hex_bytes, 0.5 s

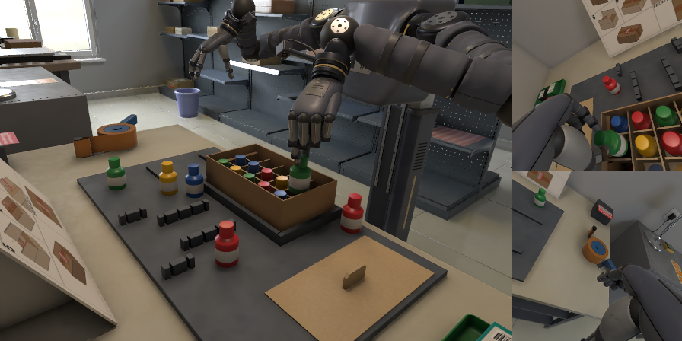R -127 195 1141, 0 100 0, -91 0 -41, 96, tips 15 -12 123, 21 106 124, 4 106 125, -13 107 122, -28 104 102. L 89 237 601, 0 100 0, 49 0 87, 9, tips 15 -30 124, 16 -62 125, 7 -45 62, -10 -43 56, -22 -41 51. Base. Camera 386, 1 41 91, 100 -3 0

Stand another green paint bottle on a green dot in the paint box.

800800800800800800000800800800800800800800800800800800800800800800800802ADD800800800FFF800800800800800800800800800800800800800800800800800800
